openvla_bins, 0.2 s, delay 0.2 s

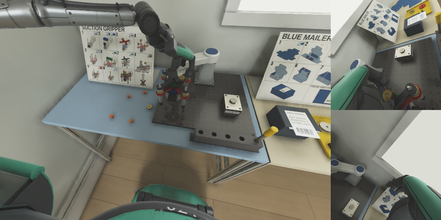R 289 -245 156, 3 60 80, 19 -79 59, 96, tips 15 -12 123, 21 106 124, 4 106 125, -13 107 122, -28 104 102. L 60 -123 459, 2 60 80, -92 32 -22, 17, tips 16 -31 124, 24 -63 125, 6 -63 125, -10 -41 57, -22 -41 51. Base. Head 11 45. Camera 482, -3 -60 -80

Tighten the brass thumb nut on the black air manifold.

128 128 128 128 128 128 255 128 128 128 128 128 128 128 128 128 128 128 128 128 128 128 129 127 128 128 176 191 7 128 128 128 128 128 128 128 128 128 128 128 128 128 128 128 128 128 128 128 128
